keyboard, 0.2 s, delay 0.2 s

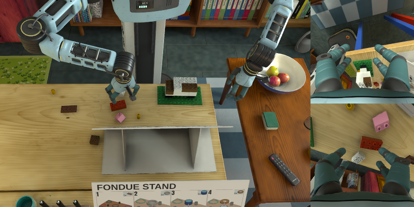R -99 927 674, -9 98 18, -87 1 -49, 73, tips 19 -45 131, 19 44 131, -19 44 131, -19 -44 131. L 351 920 696, -20 98 4, -20 0 -98, 55, tips 18 35 131, 19 -36 131, -19 -36 131, -19 35 131. Base. Camera 1001, 3 83 56, 100 -4 0

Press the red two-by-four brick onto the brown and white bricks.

R> a1 f3 x1
